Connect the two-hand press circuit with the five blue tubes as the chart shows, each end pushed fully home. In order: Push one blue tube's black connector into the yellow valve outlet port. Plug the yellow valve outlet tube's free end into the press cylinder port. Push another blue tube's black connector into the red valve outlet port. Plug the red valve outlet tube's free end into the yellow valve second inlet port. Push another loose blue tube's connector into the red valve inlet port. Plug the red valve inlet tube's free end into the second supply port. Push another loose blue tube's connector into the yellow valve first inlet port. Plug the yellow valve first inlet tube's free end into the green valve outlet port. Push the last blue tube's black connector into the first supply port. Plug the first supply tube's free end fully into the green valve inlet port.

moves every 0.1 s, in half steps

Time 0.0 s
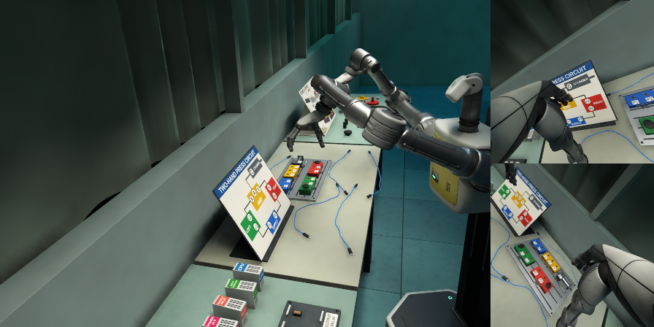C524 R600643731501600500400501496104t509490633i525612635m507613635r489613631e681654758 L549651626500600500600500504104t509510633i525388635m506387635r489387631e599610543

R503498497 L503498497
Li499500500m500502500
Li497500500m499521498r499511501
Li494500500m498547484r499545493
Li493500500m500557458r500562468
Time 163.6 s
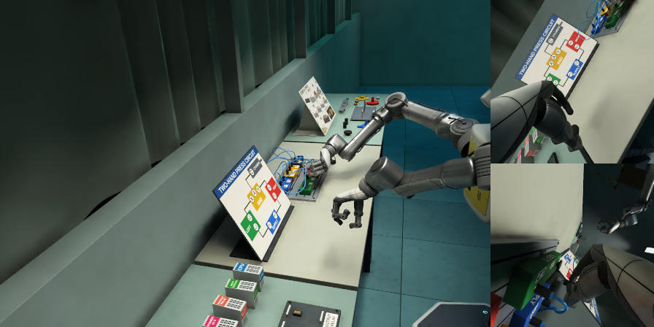C524 R553706678407531482519500402000t518540623i519560624m507549568r489547560e671650729 L569690540484597479579500438012t516469622i518429624m507453580r489456571e640609463

hold
R503504499501500498500
R503510499
R503514499501500498500
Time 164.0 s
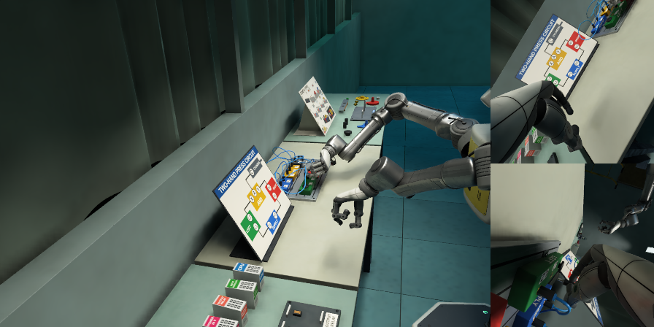C524 R553708678407532482519500402000t518540623i519560624m507549568r489547560e671650729 L569690540484597479579500438012t516469622i518429624m507453580r489456571e640609463

R503516499
R503514499
R503512499
R502510501
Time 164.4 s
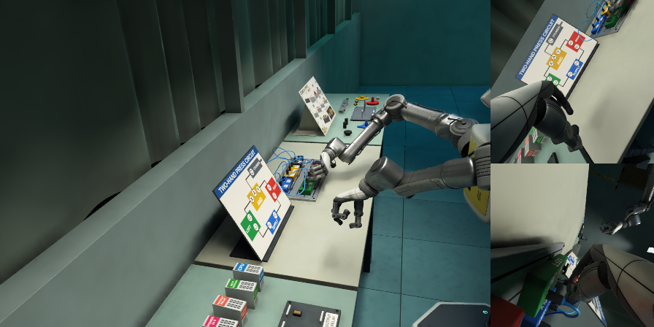C524 R553711678407532482519500402000t518540623i519560624m507549568r489547560e670652729 L569690540484597480579500438012t516469622i518429624m507453580r489456571e640609463

R502510501
R501510498t501513495i502488494
R502510501t502515494i503486493
R502508501t502517492i503484491
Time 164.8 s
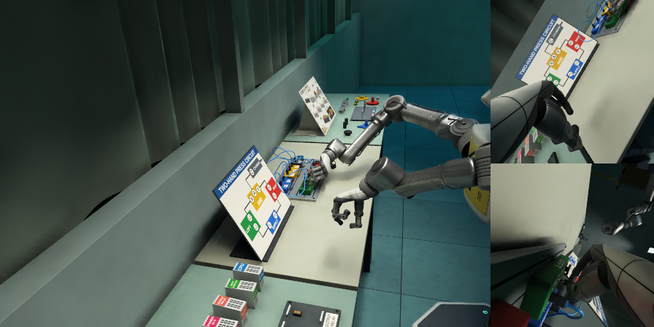C524 R553712678407532482519501402000t518541623i521560624m507549568r489547560e669653728 L569690540484597480579500438012t516469622i518429624m507453580r489456571e640609463

Rt502519491i503482489
R503504503500500500500t502521490i501480487
Rt503523488i503478485
Rt503523489
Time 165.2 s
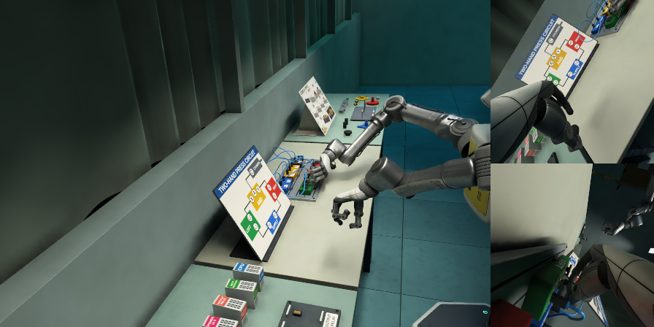C524 R553713678407532482519501402000t518540623i520559624m507549568r489547560e669653728 L569690540484597480579500438012t516469622i518429624m507453580r489456571e640609463

Rt503523488i504478486
R504504501t503523488
R504508501t503523488
R503512503t503523488
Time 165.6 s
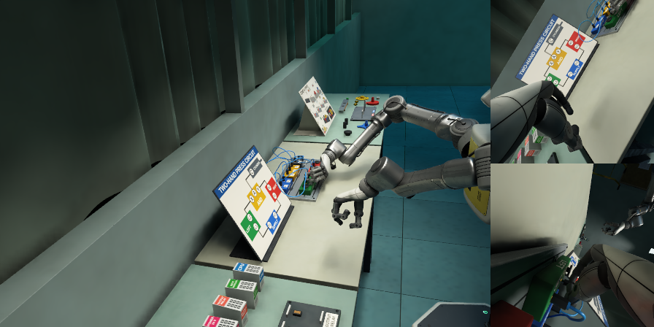C524 R553713678407532482519502402000t518540623i519559624m507549568r489547560e669654728 L569690540484597480579500438012t516469622i518429624m507453580r489456571e640609463

R501516503t502523488
R503520503t502523488
R503522503t502523488
R503522505t503523488
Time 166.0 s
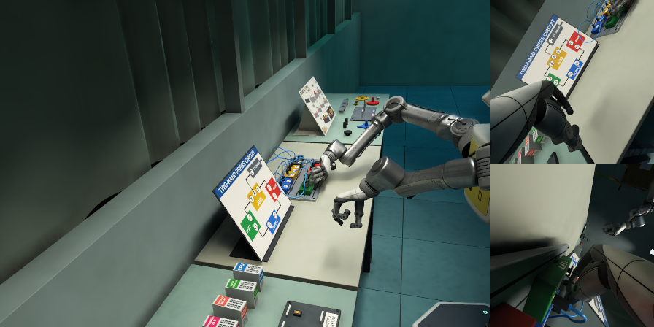C524 R553714677407532483519502402000t518540623i519559624m507549568r489547560e669655728 L570690539484597480579500438012t516469622i518429624m507453580r489456571e640609463

Rt503524488
Rt503524488
Rt503524488
Rt502521490i504481488
R503520505t501510496i502491495
R503516505t500499500i499500500
R503510505i500501500
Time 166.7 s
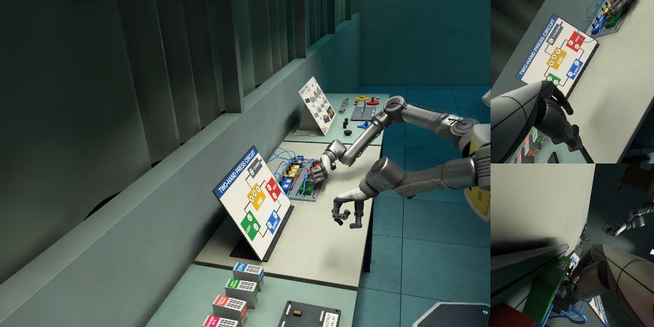C524 R553714677407532483519503402000t518539623i519559624m507549568r489547560e669654728 L569690539484597480579500438012t516469622i518429624m507453580r489456571e640609463

R503504505t500499500
R503498505496500499500t500499500i500502500
R504494506t499497500i499503500
R504492506t499493499i499507500m500499502r500499502e498494499
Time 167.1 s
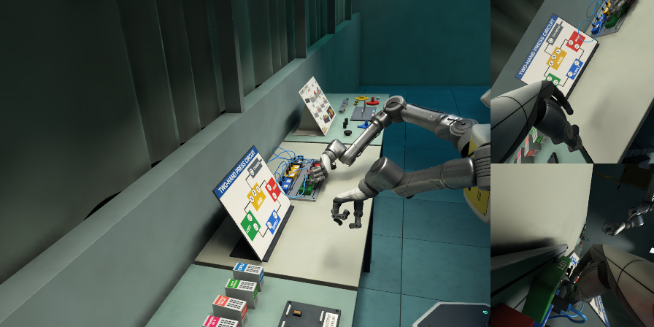C524 R553713677407533483519501402000t518539623i519562624m507549568r489547560e670654728 L569690540484597480579500438012t516469622i518429624m507453580r489456571e640609463

R507490504t499490499i499508500m500499506r500498505e498492499
R515488507t498489499i499505500m500498508r500499506e506492502
R522488510t499493500i500499500m500499508r500499506e511490504
R532482513t499491500i500501500m500500506r500499505
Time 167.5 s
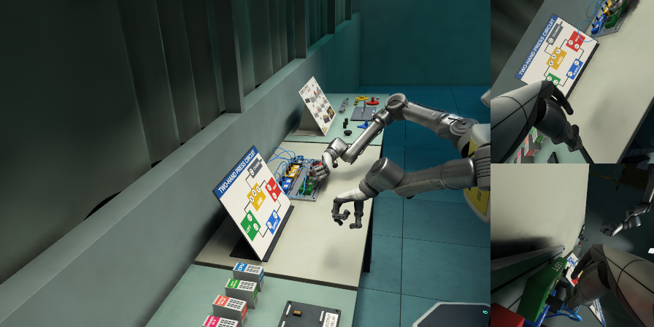C524 R556711678407533482519501402007t517534622i518567624m507546577r489545568e671651729 L569690540484597480579500438012t516469622i518429624m507453580r489456571e640609463

R542468512m500500502r500498504
R556454510501500498500t498488500i499505500m500501502
R566444505503500492500t498489500i499507500
R574436493504500480500t499494500i499509499
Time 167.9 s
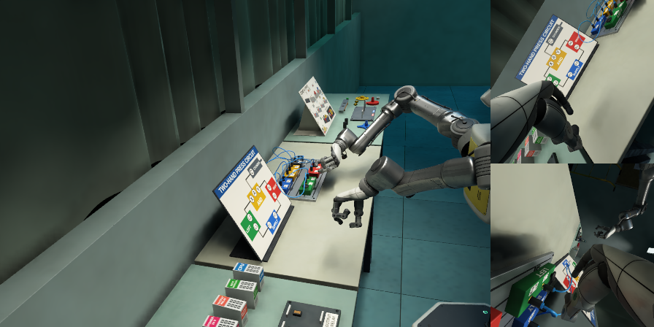C524 R568701680409537483519501402023t515521621i517574624m507547580r489543571e683644732 L569690540484597479579500438012t516469622i518429624m507453580r489456571e640609463

R581430479505498466500t499495501i499510499
R584426469506498458500t499497502i499508501
R585430467509500454500
R575440472508500456500e527454490
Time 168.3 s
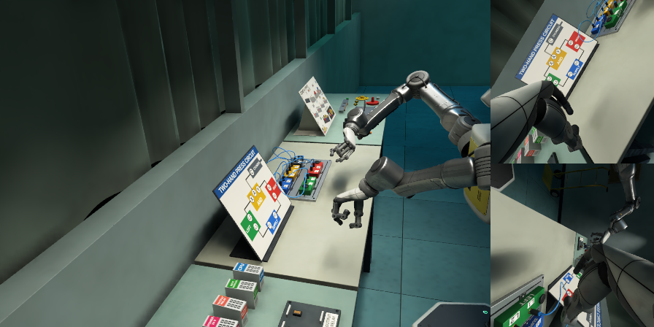C524 R587687674423563486519501402032t514518623i516584625m507547580r489543571e695627731 L569690540484597479579500438012t516469622i518429624m507453580r489456571e640609463

R559454480506500464500e515478494
R537474489504500476500e503490497
R515488494502498488500
hold
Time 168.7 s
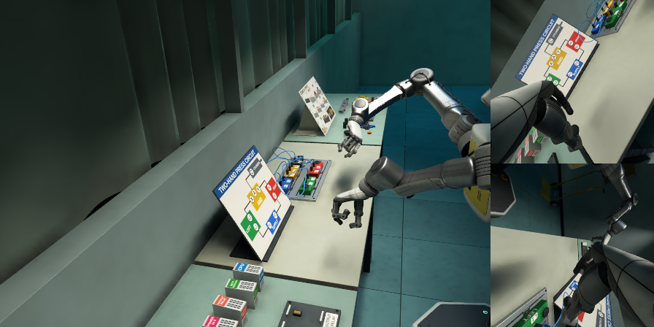C524 R593683672433573488519501402032t514518623i516584625m507547580r489543571e698624731 L569690540484597479579500438012t516469622i518429624m507453580r489456571e640609463

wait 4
R503498497
hold
hold
R501498498499500502500t500501499
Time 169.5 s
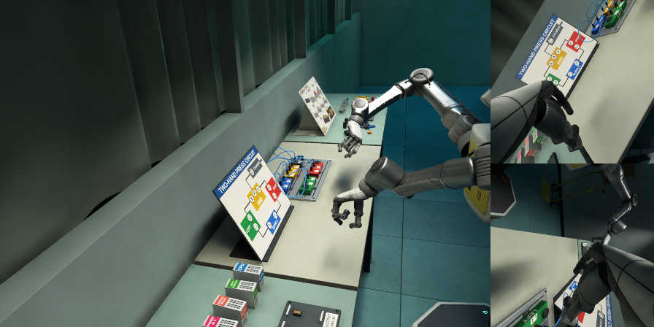C524 R593683672434574487519500402032t514518623i516584625m507547580r489543571e698624731 L569690540484597479579500438012t516469622i518429624m507453580r489456571e640609463

R487500500499504510500t501504499i501496499
R471506505497508520500t501507499i501493499
R446518509494510532500t502509499i501490499
R425530515494512538500t501508500i500495500
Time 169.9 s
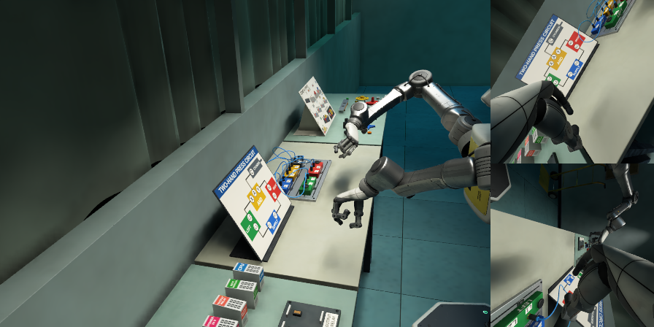C524 R586684673423563489515500401021t515525622i517576624m507547580r489543571e696627731 L569690540484597480579500438012t516469622i518429624m507453580r489456571e640609463

R429542516497512535500i501495500
R442544514498512531500i501495500
R450542511499510529500t500502499i500497499
R451544509499510529500t500501500i500499500
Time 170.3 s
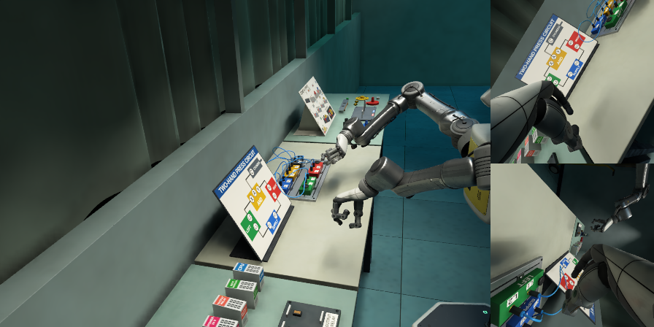C524 R572692676412547493508500400014t516529622i518571624m507547580r489543571e690642734 L569690540484597480579500438012t516469622i518429624m507453580r489456571e640609463

R451546509499510527500t500503499i500498499
R456542511500508519500t500508498i501491497m500500498r500501498
R464528507501506511500t500500501i500500501m500499500r500500499
R470518501t500499501r500500501
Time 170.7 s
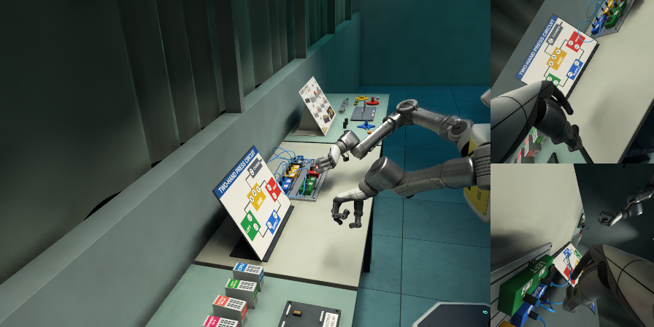C524 R561701678405532498502500400006t517534621i519566622m507547579r489544569e686662735 L569690540484597479579500438012t516469622i518429624m507453580r489456571e640609463

R474514496
R474514496499500502500t500499500i500501500
R475516498e470510490
R479512499
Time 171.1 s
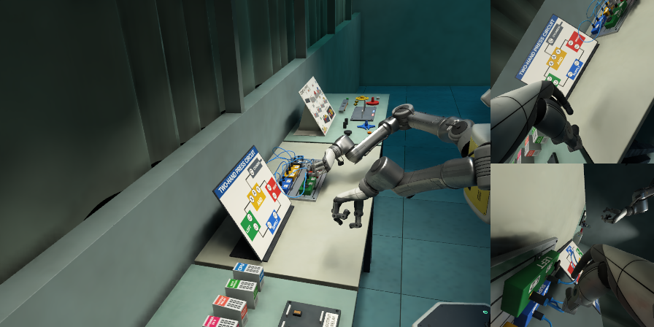C524 R555704678405531498502500400010t517532622i518570624m507546580r489544571e681666733 L569690540484597479579500438012t516469622i518429624m507453580r489456571e640609463

R484508497
R492504499
hold
hold
hold
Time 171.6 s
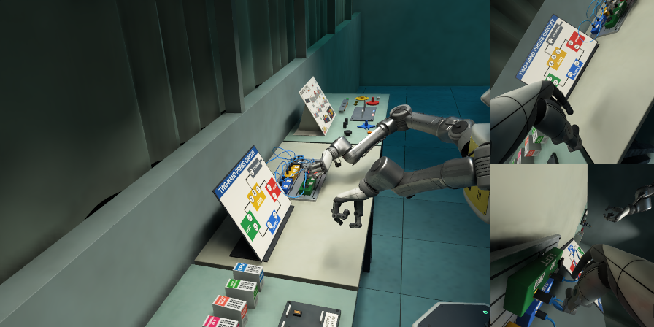C524 R552706678405531498502500400010t517532622i518570624m507546580r489544571e678666732 L569690540484597479579500438012t516469622i518429624m507453580r489456571e640609463

Rt500503500i500497500
R501496498t500502499i500498499
Rt501509497i502491496m500501498r500500498
R503496499t500503500i500497500m500501501r501500500
R503496499t500503501i500498501r500500501
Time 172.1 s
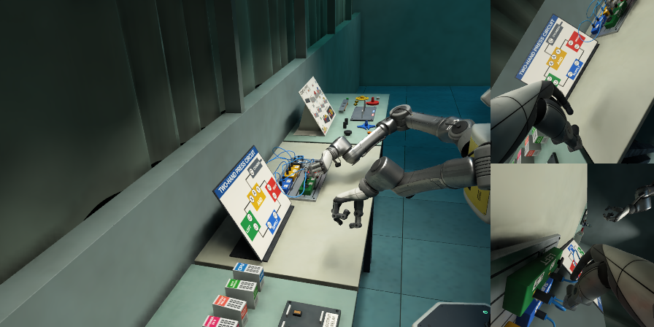C524 R552706678405531498502500400002t518537621i519564621m507547579r489544570e678666732 L569690540484597479579500438012t516469622i518429624m507453580r489456571e640609463

Rt500502502i499498502r500500501
Rt500504501i500496501
Rt501505500i501496500
Rt501506500i501495500
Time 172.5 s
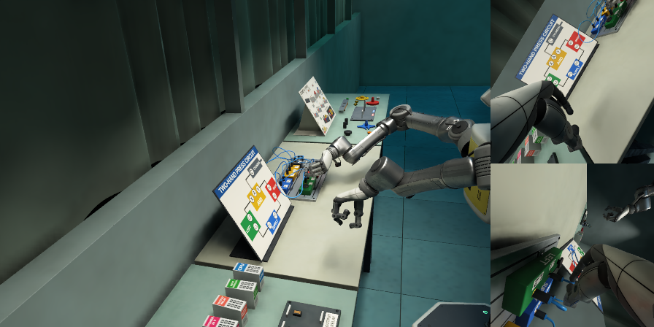C524 R552706678405531498502500400000t518540623i519562624m507547580r489544571e678666732 L569690540484597479579500438012t516469622i518429624m507453580r489456571e640609463

Rt501506500i501495500
Rt501505500i500495500
R503502499t501507499i500494498
R503508499t501506497i501494497m499500499
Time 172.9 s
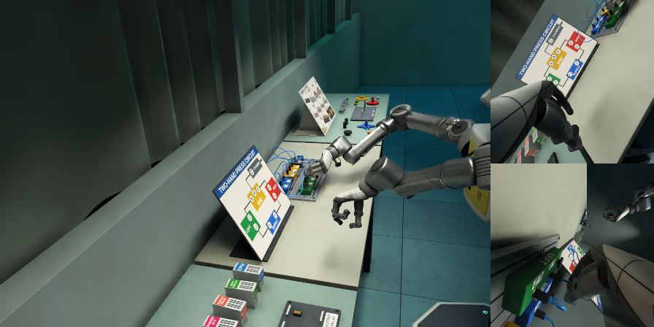C524 R552706678405531498502500400000t518544624i519559625m507547581r489544571e678666732 L569690540484597480579500438012t516469622i518429624m507453580r489456571e640609463

R503514499t502515493i503486492m500500497r500500498
R503526499t503523488i505479486m500500496r500500497
R502536501t503525486i504477484r500500497
R500536500t503525487m500500497r500500497
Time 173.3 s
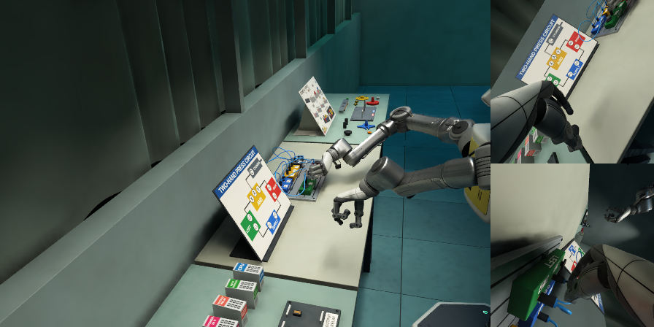C524 R552709677405530498502500400000t519546623i520557624m507547577r489544568e678669732 L569690540484597480579500438012t516469622i518429624m507453580r489456571e640609463

R501536503t503523487i505479486m500500497r500500497
R503532505t503524487m500500497r500500497
Rt503525487m500500497r500501497
Rt503525486m500500497r500501497
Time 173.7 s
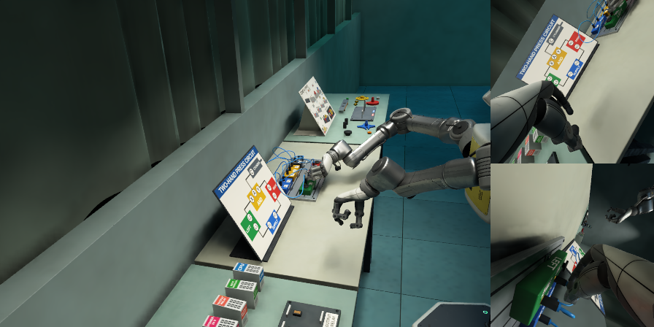C524 R552710677404529498502500400000t519545623i520556624m507548573r489544565e677670731 L570690539484597480579500438012t516469622i518429624m507453580r489456571e640609463

Rt503525486m500500497r500501497
Rt503525486m500500497
Rt503525487m500501497r500501498
Rt503525487
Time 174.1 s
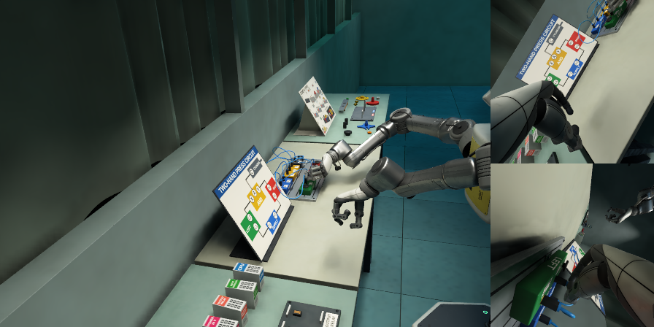C524 R552710677404529498502500400000t519545623i520556624m507548569r489545561e677670731 L569690539484597480579500438012t516469622i518429624m507453580r489456571e639609463

Rt503525487r500502499
Rt503525487
Rt503525487
Rt503524488
R502524507t502519490i503484489m500500502r500499502
R502520507t500504496i501497496r500497506
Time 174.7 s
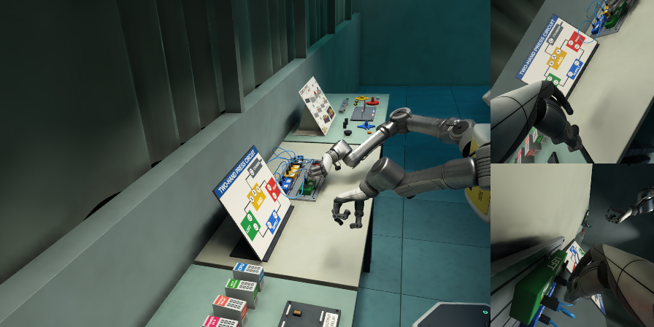C524 R552710677405530498502500400000t519545623i520557624m507549569r489546562e677670731 L569690539484597480579500438012t516469622i518429624m507453580r489456571e640609463

R504512506t499491499i499509500m500499506r500499507
R504502506t498488499i498511500m500497509r500497508
R508496507t498487500i498512501m499499508r500499505
R513490504t498490501i499505501m499500505r500499503
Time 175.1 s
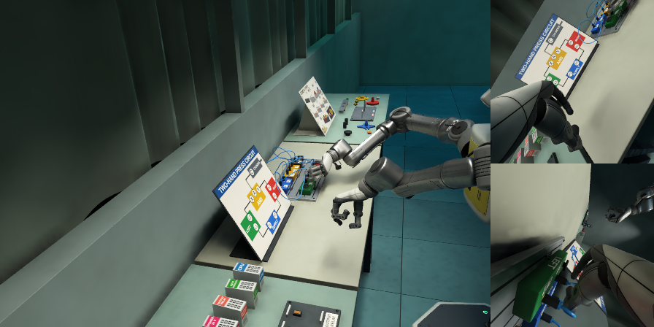C524 R552710678405531498502500400007t517534622i518568623m507546578r489543570e678669732 L569690540484597480579500438012t516469622i518429624m507453580r489456571e640609463

R521478501t500497501
R530474499t499496500i499501500
R540470499
R549460499t500499500i500501500
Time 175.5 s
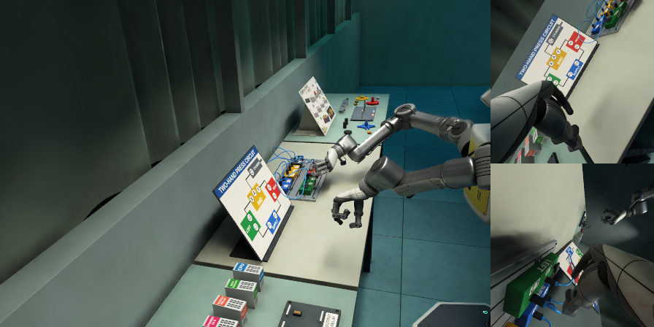C524 R559703678405531499502500400014t516529622i518571624m506547580r489543571e684666734 L569690540484597480579500438012t516469622i518429624m507453580r489456571e640609463

R551454505500506494500t500498500i500504500
R550452508500514487500t499495500i499507500
R544456519499522478500t499491500i499509499
R536460531495530471500t499491501i499509500
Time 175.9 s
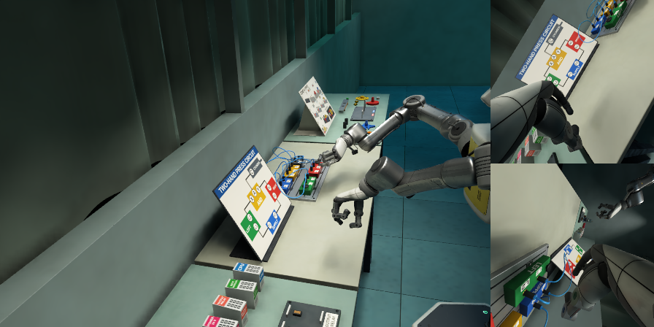C524 R569694682410543510488500401024t515522622i517579623m506547580r489543571e694656736 L569690540484597479579500438012t516469622i518429624m507453580r489456571e640609463

R537462542494536466500i499506501
R540462551493540464500e529430495
R545462561489540465500
R549464567486540466500
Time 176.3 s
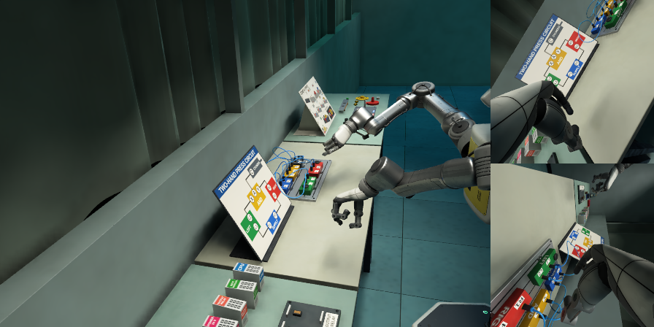C524 R578688694428563529463500407030t514518623i516584624m506547580r489543571e702641736 L569690540484597479579500438012t516469622i518429624m507453580r489456571e640609463

R552464572484540467500
R550466576482540466500
R549468575479540468500
R549470575476540471500
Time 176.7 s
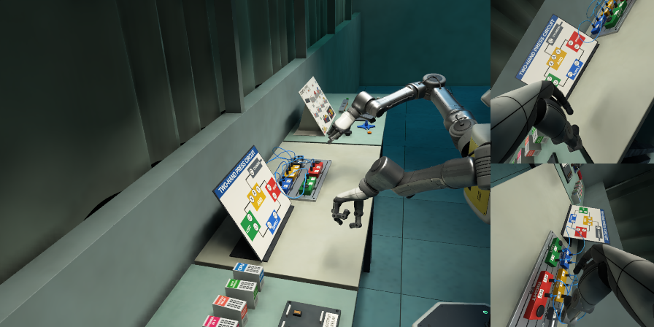C524 R591681713459584535434500425031t514518623i516584624m506547580r489543571e712632734 L569690540484597479579500438012t516469622i518429624m507453580r489456571e640609463

R547474575474540472500
R542478571473540474500
R536486563472540478500
R530490554470538482500
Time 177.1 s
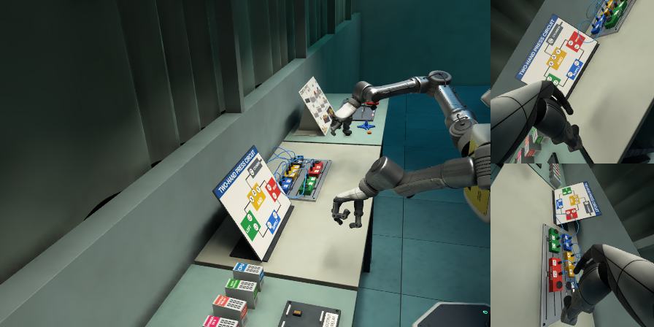C524 R601678727485596523414499448031t514518623i516584624m506547580r489543571e717628732 L569690540484597479579500438012t516469622i518429624m507453580r489456571e640609463

R524492542475532485500
R516496527480524489500
R510498514490514492500
R503498503497506497500
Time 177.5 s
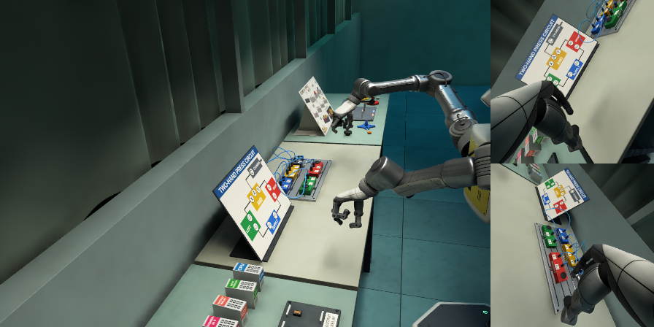C524 R605678732495599512407500462031t514518623i516584624m506547580r489543571e717628732 L569690540484597479579500438012t516469622i518429624m507453580r489456571e640609463

hold
hold
hold
hold
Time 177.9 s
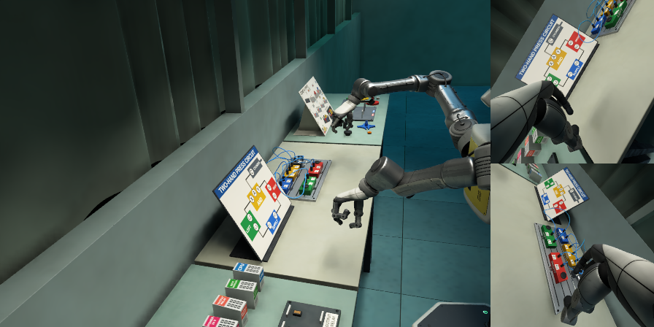C524 R604678732495599512407500462031t514518623i516584624m506547580r489543571e717628732 L569690540484597479579500438012t516469622i518429624m507453580r489456571e640609463

hold
hold
hold
hold
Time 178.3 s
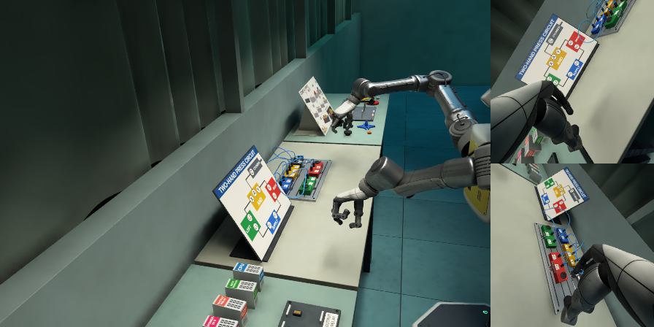C524 R604678732495599512407500462031t514518623i516584624m506547580r489543571e717628732 L569690540484597479579500438012t516469622i518429624m507453580r489456571e640609463

done
